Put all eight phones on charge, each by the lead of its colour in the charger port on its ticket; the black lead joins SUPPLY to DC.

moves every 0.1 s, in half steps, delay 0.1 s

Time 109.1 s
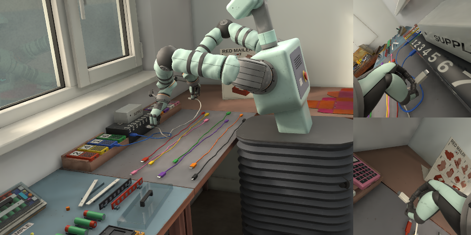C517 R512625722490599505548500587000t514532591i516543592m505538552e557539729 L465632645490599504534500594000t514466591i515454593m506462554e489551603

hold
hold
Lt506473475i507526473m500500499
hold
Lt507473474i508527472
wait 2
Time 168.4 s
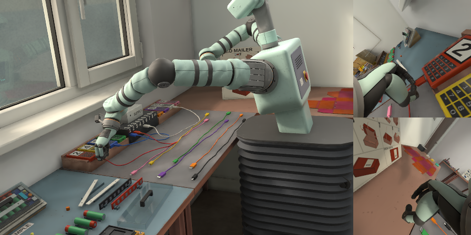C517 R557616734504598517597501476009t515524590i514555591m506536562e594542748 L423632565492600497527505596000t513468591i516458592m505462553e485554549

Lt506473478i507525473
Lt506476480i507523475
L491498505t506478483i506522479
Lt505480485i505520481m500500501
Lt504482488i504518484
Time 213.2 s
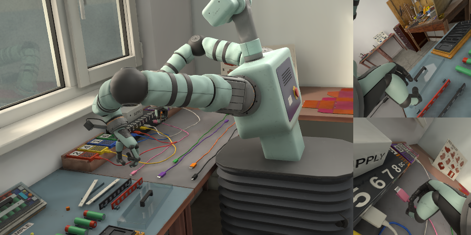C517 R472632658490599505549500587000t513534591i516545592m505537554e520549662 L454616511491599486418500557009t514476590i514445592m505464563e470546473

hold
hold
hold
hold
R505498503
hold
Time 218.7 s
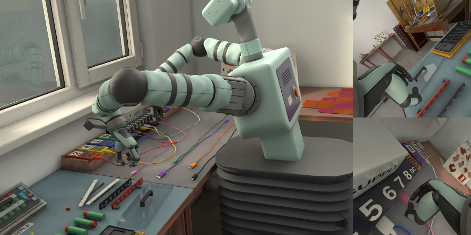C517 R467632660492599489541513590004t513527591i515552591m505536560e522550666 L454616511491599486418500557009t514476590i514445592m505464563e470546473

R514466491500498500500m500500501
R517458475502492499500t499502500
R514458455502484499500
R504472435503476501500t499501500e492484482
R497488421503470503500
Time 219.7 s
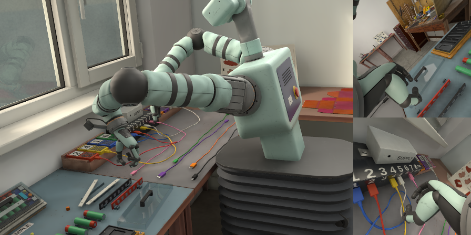C517 R468623632494599492504509600009t514524591i515555591m505536562e518541655 L454616511491599486418500557009t514476590i514445592m505464563e470546473

R491496418501466504500
R491498418501466504500
R491500418501464504500
R490500419499464504500
R488500422500466506500
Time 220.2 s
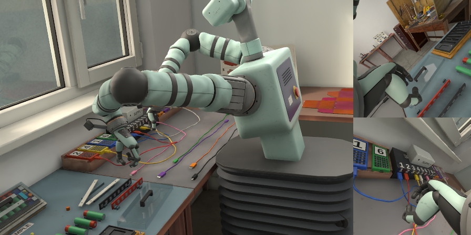C517 R465623608494599491470506595009t514524591i515555591m505536562e512540642 L454616511491599486418500557009t514476590i514445592m505464563e470546473

R488502422500466506500e484516459
R488502420499466504500
R486502420499466504500
R485504423499464504500
R485504423497464505500
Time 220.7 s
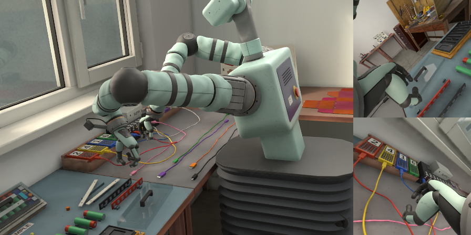C517 R460624586493599490441504580009t514524591i515555591m505536562e508543629 L454616511491599486418500557009t514476590i514445592m505464563e470546473

R485504423497466505500
R485506423497466505500
R483510424497466505500
R486524435497470505500
R490538451497476505500e491558480
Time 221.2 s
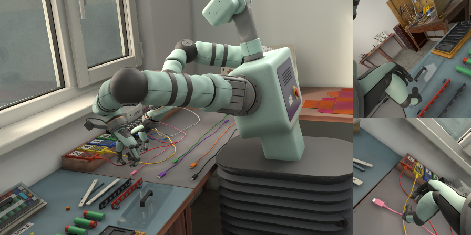C517 R455627564493599486417502556009t514524591i515555591m505536562e506549617 L455616511491599486418500557009t514476590i514445592m505464563e470546473

R495544474e493558492
R500542494498496501500
R503526501
R503510503
R503502501
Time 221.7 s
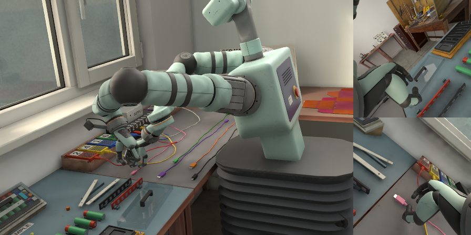C517 R453637557494599485411501546009t514524591i515555591m505536562e504559613 L454616511491599486418500557009t514476590i514445592m505464563e470546473

hold
hold
hold
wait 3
R500506500498498501500
R500516500499496503500
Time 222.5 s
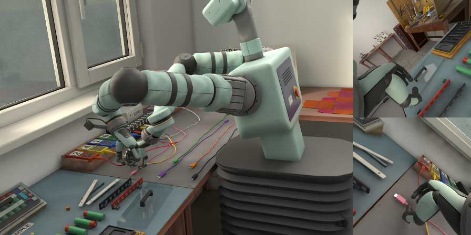C517 R453638557493599484411501546009t514524591i515555591m505536562e504560613 L455616511491599486418500557009t514476590i514445592m505464563e470546473

R500518500
R502514499
R503506501
R503502501
Rt500504499i500496499m500500499
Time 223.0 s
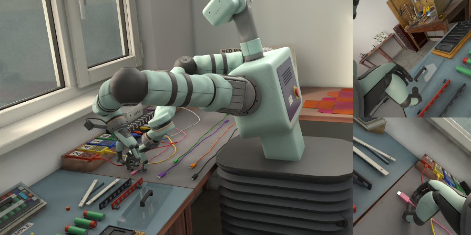C517 R453642556493598484410501545009t515524590i515555591m505536562e504563613 L455616511491599486418500557009t514476590i514445592m505464563e470546473

Rt501508497i501492497m500500497
Rt501513494i502487494
Rt503521489i504482489m500500497
Rt504523485i505480486m500500497
Rt503520488i504483489
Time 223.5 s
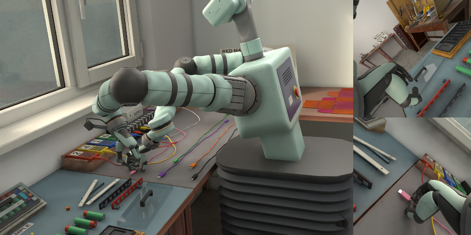C517 R453643556493598484411501545000t515532587i516547588m505536559e504563613 L454616511491599486418500557009t514476590i514445592m505464563e470546473

Rt503520487i504482488m500500497
Rt504521485i505480486
Rt505524481i506477481m500500497
hold
Rt505525480i506476480m500500498
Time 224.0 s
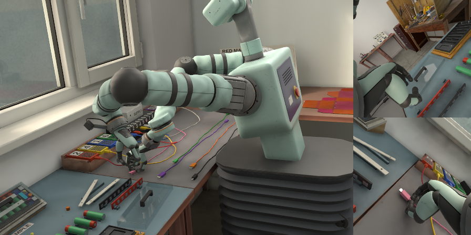C517 R453642556493598484411501545000t515534588i516546590m505537555e504563613 L455616511491599486418500557009t514476590i514445592m505464563e470546473

Rt505525479i506476479m500501498
hold
R503498501
hold
R508492499t505526478i506475478
R527478497502504499500e500488500
R546466493504508499500t505525479i506476479e501482502
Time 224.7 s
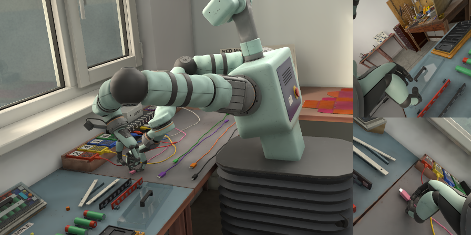C517 R453642556493598484411501545000t515535589i516546591m505537553e504562613 L454616511491599486418500557009t514476590i514445592m505464563e470546473

R570462489502510499500t504522482i505477482e501482502
R585462484502510499500t505523480i506476480e501488504
R592466486502508499500t506526476i507474476e501492497
R595470489500506500500t506527475i507474474e501492497
R593468500500506500500t506527474e501490502
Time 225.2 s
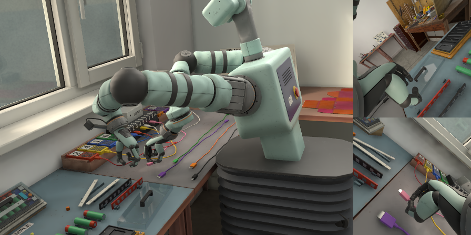C517 R472633553492599486415500552000t515535591i516546592m505537553e505558613 L455616511491599486418500557009t514476590i514445592m505464563e470546473

R587466513501508497500e502482506
R572468520501506497500
R551474521500504500500e505470503
R528486514
hold
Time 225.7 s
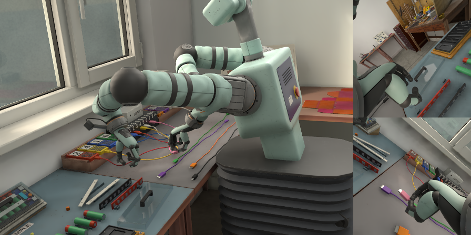C517 R493625556491599486417500556000t515535591i516546592m505537553e505551614 L455616511491599486418500557009t514476590i514445592m505464563e470546473

hold
hold
hold
hold
hold
Re495524510
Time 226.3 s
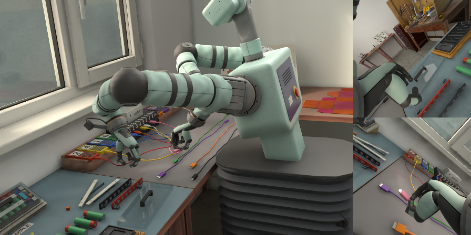C517 R493625556491599487418500557000t515535591i516546592m505537553e505550614 L455616511491599486418500557009t514476590i514445592m505464563e470546473

Re492546520
Re494552519
R503498501500500500500
Re499518503
hold
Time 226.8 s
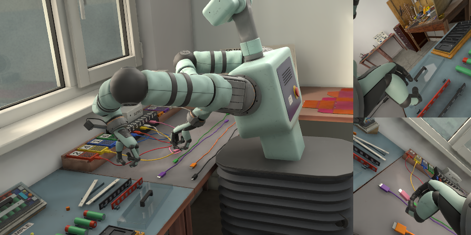C517 R493625556491599487418500557000t515535590i516546592m505537553e504558617 L454616511491599486418500557009t514476590i514445592m505464563e470546473

hold
hold
hold
B501494500
B502483500
B504470500
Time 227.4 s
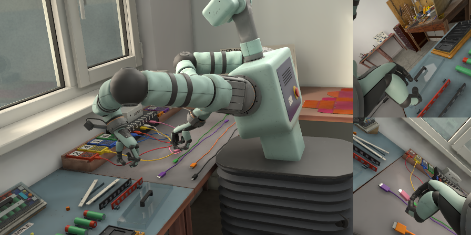C517 R494625557491599487418500557000t515535590i516546592m505537553e504559618 L455616511491599486418500557009t514476590i514445592m505464563e470546474

B506458500
Rt506525477i507475476 B508448501
Rt505522482i506477481m500501499 B509443501
Rt504519486i505480485m500501498 B508442500
Rt503516489i504483488 B508444500
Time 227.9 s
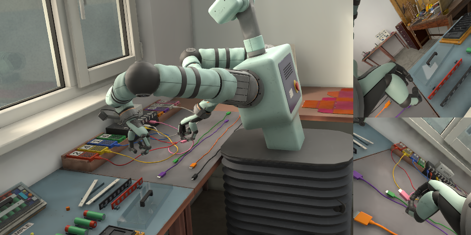C517 R501625581491599487417500556000t515535591i515546592m505538552e511559642 L462616536490599486418500557009t514476590i514445592m505464563e477546497

Rt503515490i504484489 B507450500
Rm500500501 B506459500
B504471500
B502484500
hold
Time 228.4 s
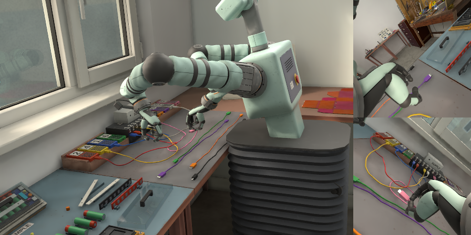C517 R508625605491599486417500556000t515535591i515546593m505538552e518559665 L469615560490598486417500557009t514476590i514445592m505464563e484546521

hold
hold
hold
hold
hold
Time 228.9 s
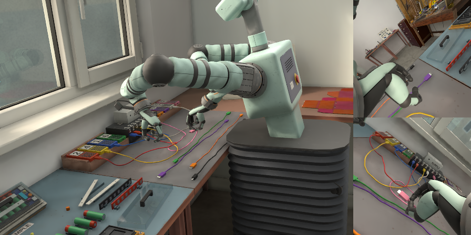C517 R508625605491599487417500556000t514534591i515546593m505538552e519559667 L469616560491599486417500557009t514476590i514445592m505464563e485546522

hold
hold
hold
hold
hold
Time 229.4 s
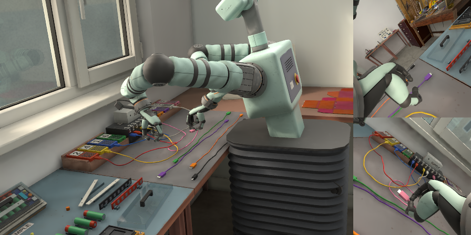C517 R508625606491599487417500556000t514534591i515546593m505538552e519559667 L469616560491599486418500557009t514476590i514445592m505464563e485546522

hold
R502496506500502500500
R499486530500510500500e502478518
R498476556500518500500e506454532
R495468580500526500500e512438549
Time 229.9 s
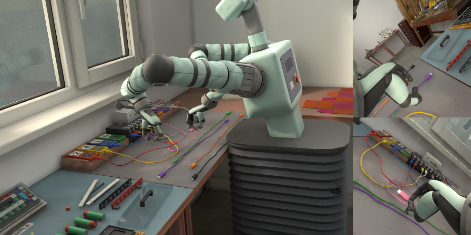C517 R508624608491599487419500559000t514534591i515546593m505538552e519557669 L469616560491599486418500557009t514476590i514445592m505464563e485546522

R492464594500532500500t503518487i504482486e519430557
R487466599502534499500t504521484i505479483e523440562
R481472601502532499500t505523481i506477480e524464572
R473480602502530499500t505525478i506476477e524486578
R469486601502530499500t506527475i507474473
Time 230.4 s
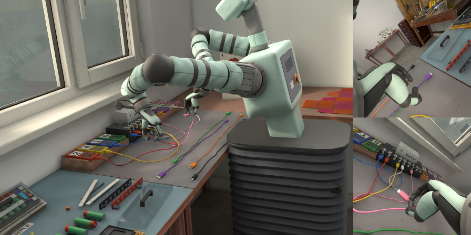C517 R504616633488599490439500579000t515535591i516546593m505538552e524542685 L469616560491599486418500557009t514476590i514445592m505464563e485546522

R468490599500530500500t507528474i508473472
R468492599501528502500
R468494599503528501500
R473498600502530499500
R480502602502532499500
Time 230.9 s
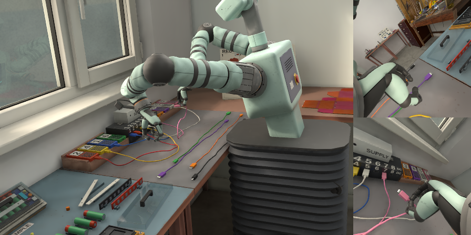C517 R495614661486599494463501593000t514535591i515546593m505538552e533540705 L469616560491599486418500557009t514476590i514445592m505464563e485546522

R488504603502534499500
R500508601502536499500e530516545
R509512596502536499500
R518514591502536499500t506527475i507474473
R524516585502536499500
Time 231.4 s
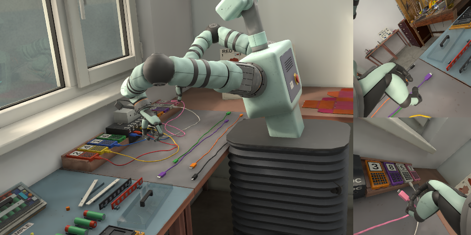C517 R492617690486599499496500600000t514535591i515546593m505538552e542543718 L469616560491599486418500557009t514476590i514445592m505464563e485546522

R531518580500538500500t505524479i506475477
R537520578499538498500t504521483i505478481m500500499
R537520578501536497500t503518487i504481485 L503496501
R536522576501536497500t503515489i504483488
R526526569499532498500
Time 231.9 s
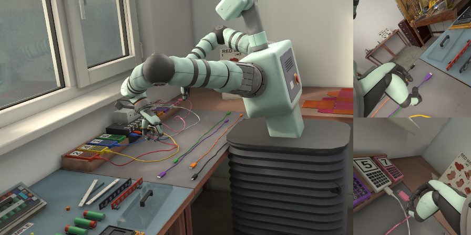C517 R501623712488599504531500595000t514535591i516546593m505538551e552546728 L469616561491599486418500557009t514476590i514445592m505464563e485546522

R512532559499526498500
R496530539500514500500t503517488i504482487m500500501
R486524520t504520485i505480484
R487514506t505522482i506478481
R496506501502500499500t504520485i505480484
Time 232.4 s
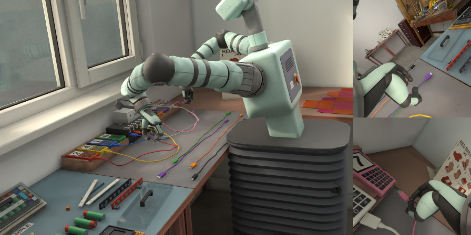C517 R502631726490599505548500587000t514535591i515546593m505538552e554552731 L469616561491599486418500557009t514476590i514445592m505464563e485546522

R500500500t503516488i504483487
Rt503516489i504484488
hold
hold
hold
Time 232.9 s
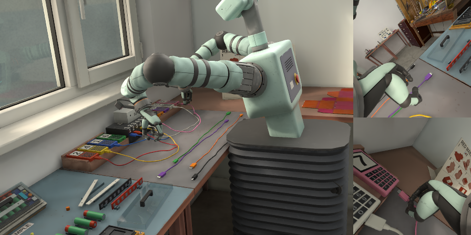C517 R501632726491599506549499587000t514535591i515546593m505538552e553553730 L469616561491599486418500557009t514476590i514445592m505464563e485546522

hold
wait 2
R495496504500490500500
R490496508500482500500
R492496507500488500500
R493496504
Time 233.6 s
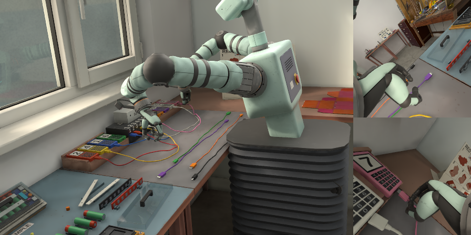C517 R500632727490599505541499591000t514535591i515546593m505538552e553553731 L469616561491599486418500557009t514476590i514445592m505464563e485546522

R492496503499498503500
R494498502
R499498503500500500500
Rt504518486i505481485
R498496501t504521484i505479482
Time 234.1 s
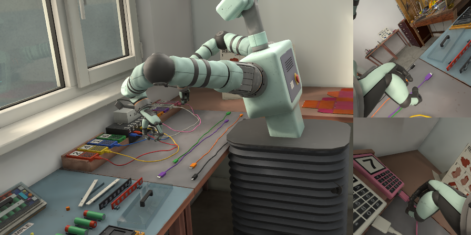C517 R498632728490599504540500591000t514535591i515546593m505538552e553553730 L470616561490599486418500557009t514476590i514445592m505464563e485546522

Rt505523481i506477479
Rt506525478i507475476
Rt506527475i507474473
Rt507528473i508473471
hold
hold
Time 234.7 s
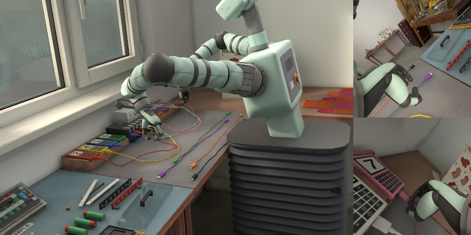C517 R498632728490599504540500591000t514535591i515546593m505538552e553553730 L469616561491599486418500557009t514476590i514445592m505464563e485546522

hold
R497496503
R491498505
R485496507
R484496508
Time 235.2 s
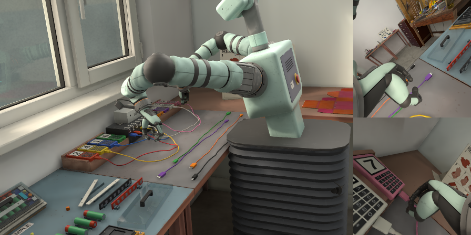C517 R498632728490599504540500591000t514536591i515546593m505538552e552553730 L470616560490599486418500557009t514476590i514445592m505464563e485546522

hold
hold
hold
hold
hold
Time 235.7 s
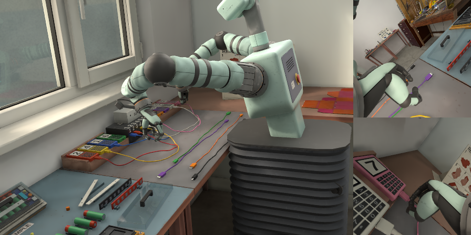C517 R497632728490599504541500591000t513536591i515547593m505538552e552554730 L470616560490599486418500557009t514476590i514445592m505464563e485546523

R497498503t506525476i507474474m500499501
R503498501t504513489i504485487m500499504e506504504
R504498501t501496498i500501496m500498507e503504503
Rt501488500i499508499m500499506e501506502
R504494499t501487500i499510499
R506488498m500500502
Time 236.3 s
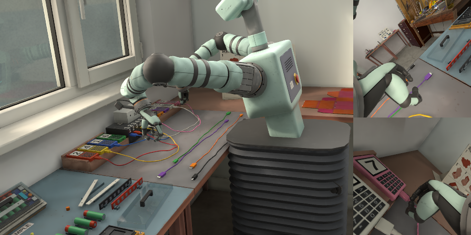C517 R497632729490599504540500591000t514533590i515548591m505536558e552554731 L469616561491599486418500557009t514476590i514445592m505464563e485546522

R513468494t500496500i500503500m500500504
R521452487500504500500 L504498499
R532458475500516500500t500501500 L507500496
R538472462500528500500i500499500 L508504493500498500500
R538484457501534502500 L508506491
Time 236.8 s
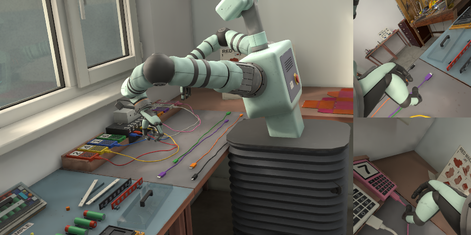C517 R501624725490599505545500589010t515523590i515555591m505536562e555549731 L470616560491599486418500557009t514476590i514445592m505464563e485546522

R536492456501536502500 L508506491500498500500
R538496456500538500500 L509506490
R537498454500536500500 L511504490501498502500
R535498454500536500500 L509504490501496502500
R536498456500538500500 L509506490
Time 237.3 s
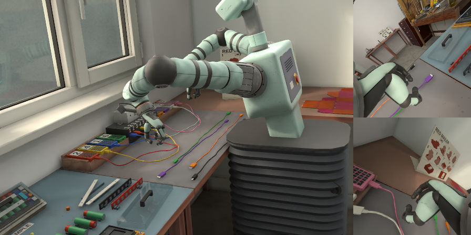C517 R511622713490599509572500570009t515524590i515555591m505536563e553549730 L472618558490599486416500555009t514476590i514445592m505464563e487547519

R536500456500538500500 L509506490500498500500
R536500456500536500500 L510504492500498500500
R536500456500536500500 L510504492500498500500
R534500457500536500500 L509506490500496500500
R534500457500536500500 L509506490
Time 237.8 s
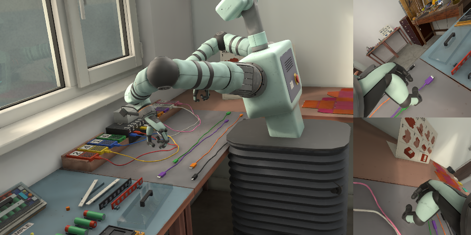C517 R520623701493599513592501540009t515524590i515555591m505536563e552555730 L474621555491599486415499553009t514476590i514445592m505464563e488548517

R536502456500536500500 L510504492
R536504456500536500500 L510504492500498500500
R534504457500536500500e507554508 L509506490
R535504459500536500500 L509506490498498501500
R535504459500536500500 L509504490499496503500
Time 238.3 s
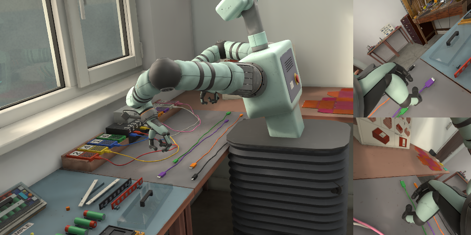C517 R530624689498599516600501507009t515524590i515555591m505536563e552566731 L476623552491599486414500551009t514476590i514445592m505464563e489549515

R536506456500536500500 L509504490
R536506456502536499500 L510506492500498500500
R537508458502536499500 L510508492500498500500
R535512459500536500500 L509512490500498500500
R531524462500534500500 L508526491500498500500
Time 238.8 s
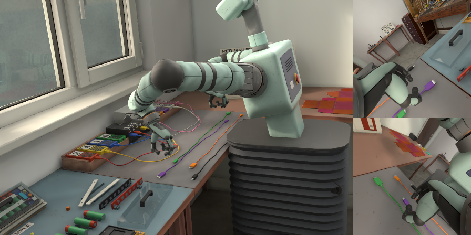C517 R539626677504598517596501472009t515524590i515555591m505536563e555582732 L478626550491598485413499549009t514476590i514445592m505464563e491549513

R527538468500528500500 L508538493
R517544482500516500500 L506542498
R506540494 L503540501
R502528499 L502526499
R503512501 L502510499
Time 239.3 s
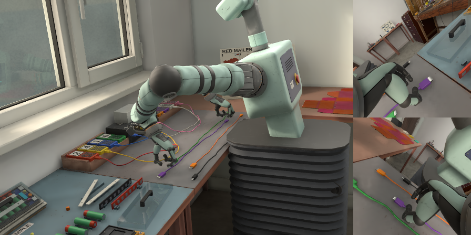C517 R544636670507598516589502454009t515524590i515555591m505536563e560596730 L479636549491598485412499548009t514476590i514445592m505464563e489554514

R503502501
hold
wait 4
L503496501
hold
hold
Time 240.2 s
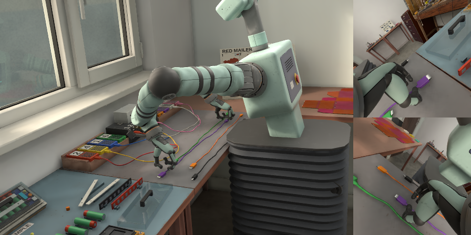C517 R545638670507598516589501454009t515524590i515555591m505536563e560597730 L479638549491598485412499548009t514476590i514445592m505464563e488554514

L503498501
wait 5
R506508498500502500500 L502506499501498502500
R507518496 L504516499
R505520496500502500500 L504518499
R504516499 L502514499
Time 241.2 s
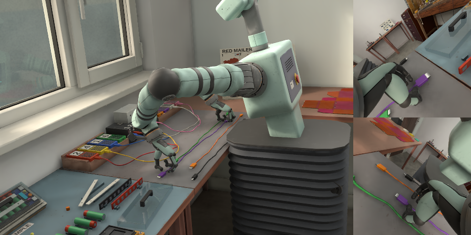C517 R545641669507598516588501453009t515524590i515555591m505536563e561598730 L479641548490598485412498547009t514476590i514445592m505464563e488555515

R503508501 L502506499
hold
Lt500496499i501504499m500500498
Rt500501501 Lt501492497i502508497m500500497
Rt500504499i500496499m500500499 Lt501486494i502513494
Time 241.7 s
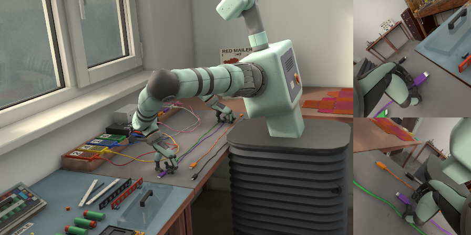C517 R545642669507598516588501452009t515524590i515555591m505536563e561599729 L479642548490598485412498547007t515475590i515447590m506464562e487556515

Rt501514494i502487494m500500498 Lt503479488i504519488m500500497
Rt503524487i505479487m500500497 Lt503479487i504518488m500500497
Rt504527483i506478483m500500497 L503496501t502483491i503515492
R504498499t503521487i504482488m500500497 Lt502487494i503513494m500500497
Rt503519489i504484490m500500497 Lt501489494i502511494
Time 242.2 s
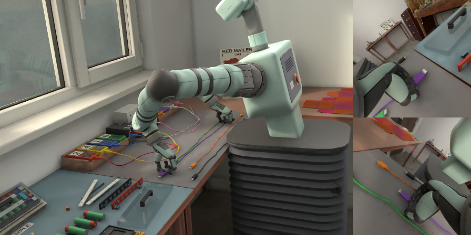C517 R545643669507598516588501452000t515532587i516547588m506536559e561599729 L479642548490598485412498547000t515467588i516454589m506464557e487557515

Rt503520488i504483489 Lt502485491i503515491m500500497
Rt503518489i504483489m500500497 Lt503482488i504518488
Rt504521486i505480486 Lt503479485i504520485m500500498
Rt504523482i505478482m500500497 Lt504477482i505522482m500499499
Rt505525480i506477480 Lt505474479i506524479m500499499
